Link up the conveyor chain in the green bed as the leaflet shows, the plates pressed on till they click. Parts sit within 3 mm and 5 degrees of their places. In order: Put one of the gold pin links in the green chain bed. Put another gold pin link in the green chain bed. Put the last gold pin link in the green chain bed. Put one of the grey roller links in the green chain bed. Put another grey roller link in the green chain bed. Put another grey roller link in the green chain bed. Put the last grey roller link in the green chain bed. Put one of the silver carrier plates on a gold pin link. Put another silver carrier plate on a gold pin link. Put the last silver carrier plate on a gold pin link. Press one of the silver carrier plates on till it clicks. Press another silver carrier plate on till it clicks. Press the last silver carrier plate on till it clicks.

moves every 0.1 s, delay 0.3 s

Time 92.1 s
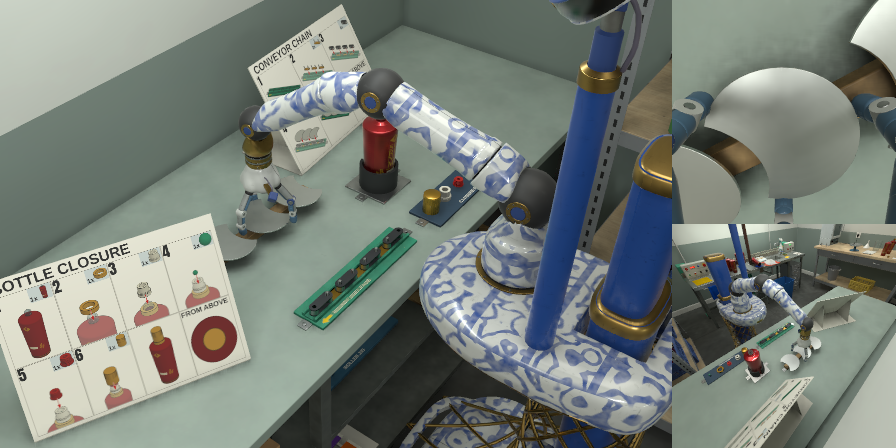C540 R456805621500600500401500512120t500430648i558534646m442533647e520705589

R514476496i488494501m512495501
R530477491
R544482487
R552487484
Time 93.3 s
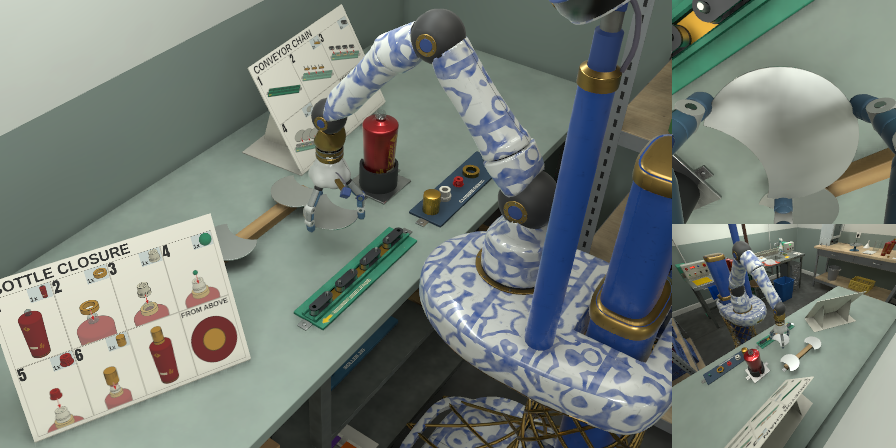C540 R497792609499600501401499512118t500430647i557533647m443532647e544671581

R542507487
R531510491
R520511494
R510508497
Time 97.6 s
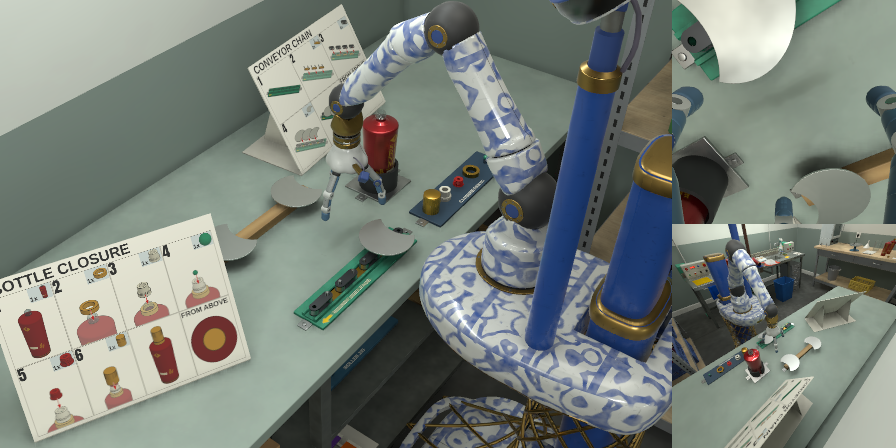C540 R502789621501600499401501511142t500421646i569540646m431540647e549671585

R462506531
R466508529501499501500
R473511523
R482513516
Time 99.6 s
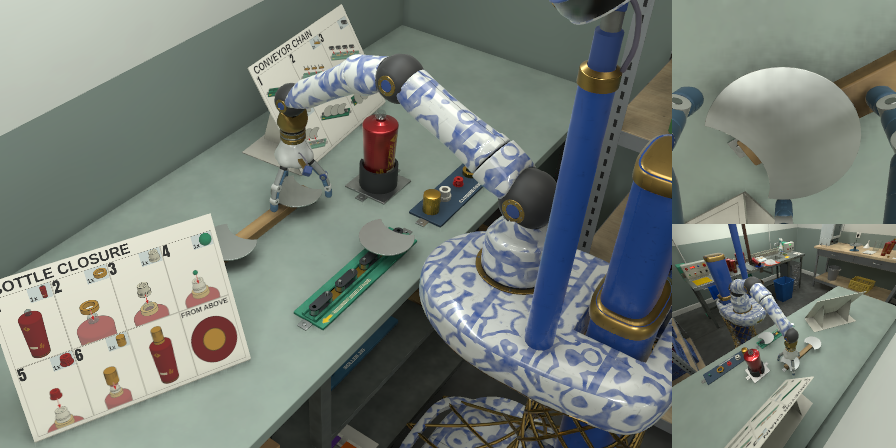C540 R474805645500600500401500512142t500422646i569540647m431540647e530704601

Rt500511500i490494500m509495499
Rt500508500i490494500m510494500
Rt500496500i489494500m511494500
Rt500496501i497498501m503499501
Rt500501502i493496502m506497502
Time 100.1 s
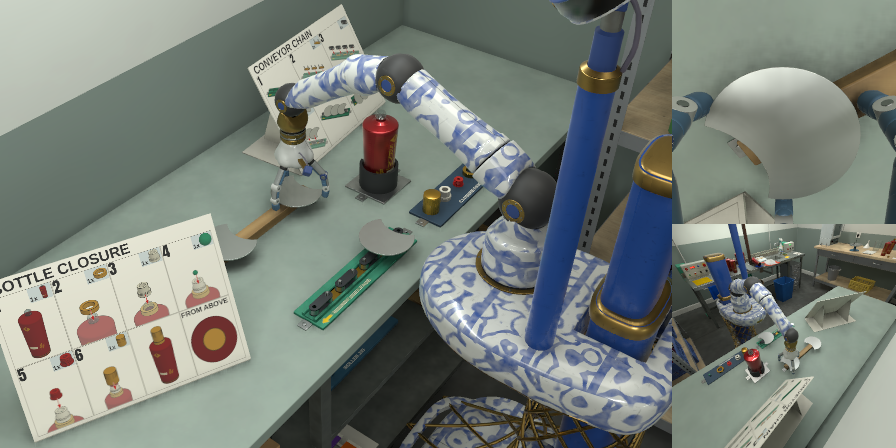C540 R474805645500600500401500512125t500431646i562536646m439535647e530704601

Rt500506502i490495503m509496502
R500498500
R500493500t500507500i487493501m512494500
R502486497
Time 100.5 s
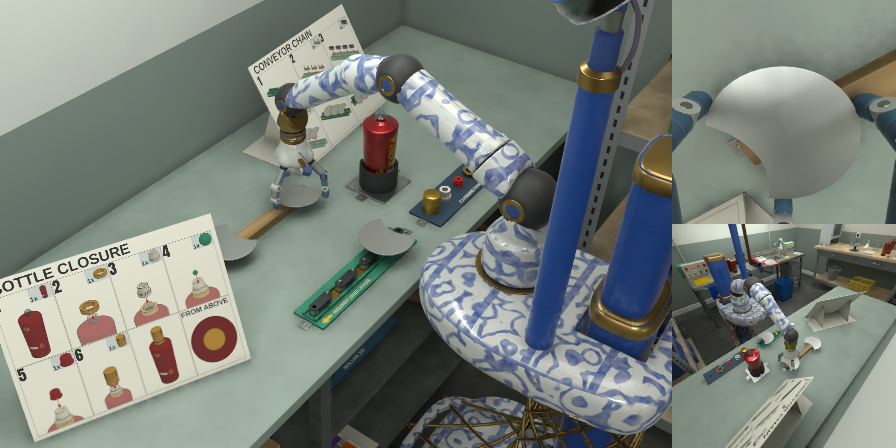C540 R474805645500600499401500512121t500429647i559534646m442533647e530704601

R506478491
R512475480t500507501m511495501
R520479467
R527485457
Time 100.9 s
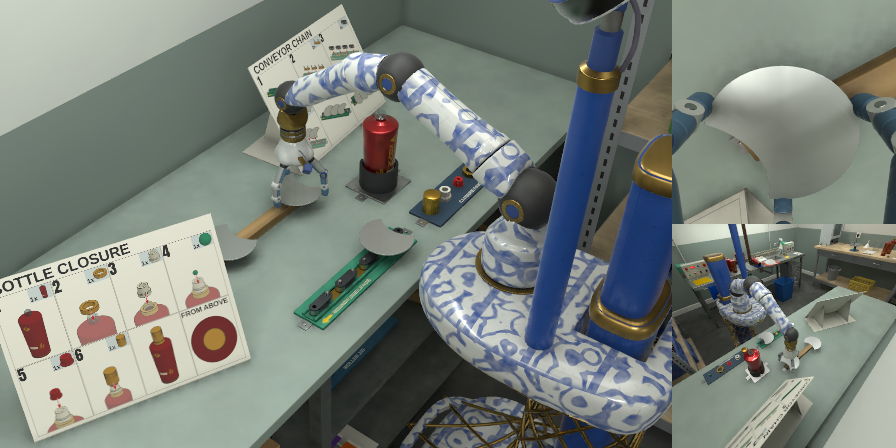C540 R474802645500600500401500512118t500430647i558533647m443532647e531702601

R530489454
R530492453
R530494453
R529496453499501499500
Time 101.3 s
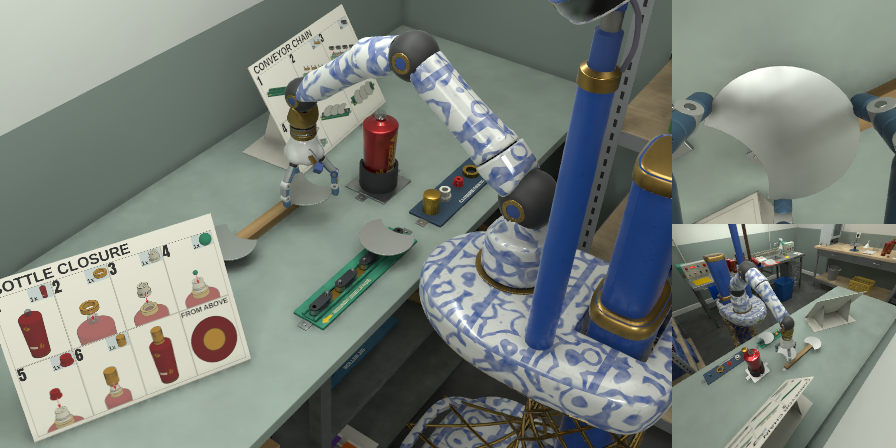C540 R481794632500600500401500512118t500430647i558533647m443531647e536686593

R529498453
R529500453
R530501453
R529503456
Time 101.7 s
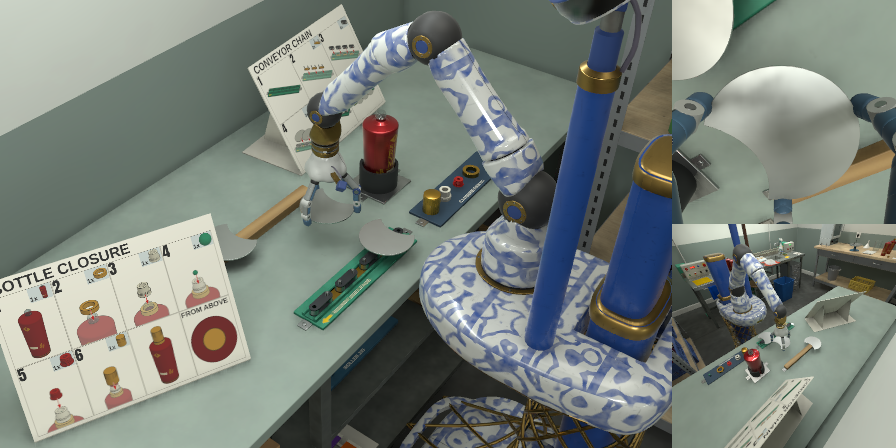C540 R494792613500600501401500513118t500430647i558533647m443531647e544672583

R526506460
R520509467
R514512478
R508510488
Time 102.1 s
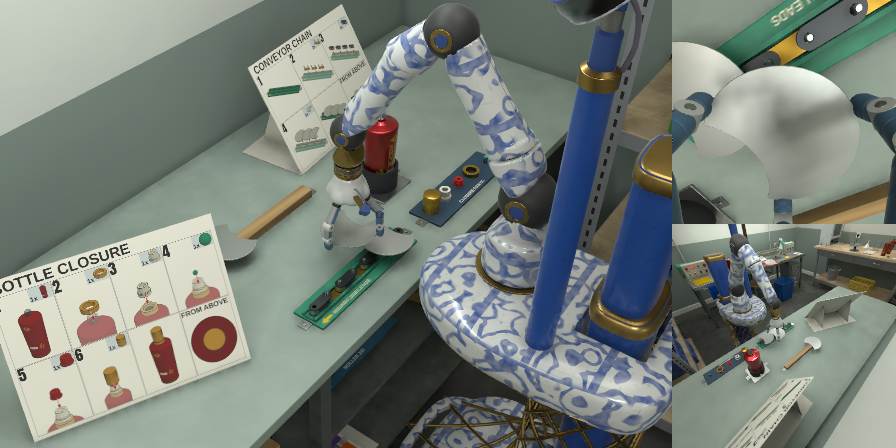C540 R506793594500600500401500513118t500430647i558533647m443531647e549665573

R503505495500500500500
hold
hold
hold
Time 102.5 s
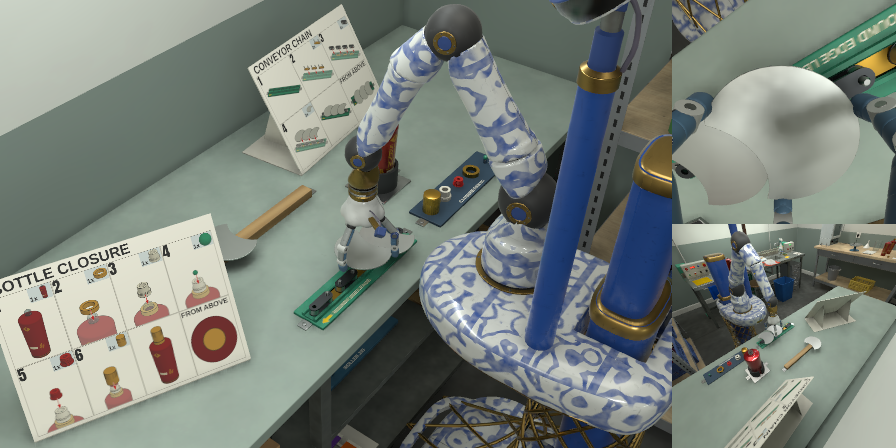C540 R512798583500600500401500513118t500430647i558533647m443531647e549664569

R500503501499500500500
R500506501
R500507500499500499500
R501505500
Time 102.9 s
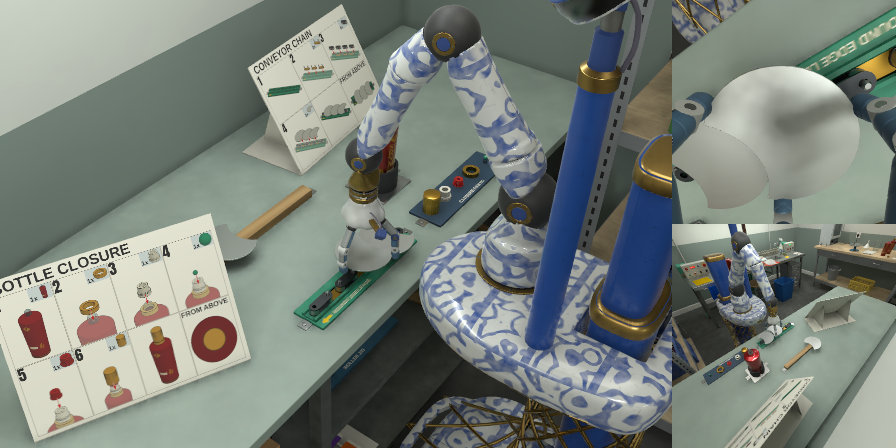C540 R512798583500600500401500513118t500430647i558533647m443531647e548664569

R501505500
R501505500t500508501i489495501
hold
R500500500
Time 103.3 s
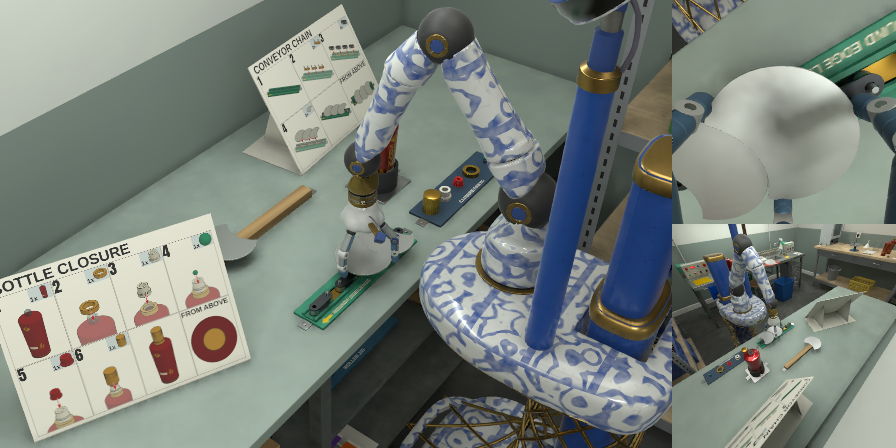C540 R512802583501600499401501513118t500430647i558533647m443531647e546666571

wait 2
R500500500t500504501i494497501m506497501
Rt500500501i500500501m500499500
Rt500499500i501501500m499500500
Rt500499500i501501500m499501500
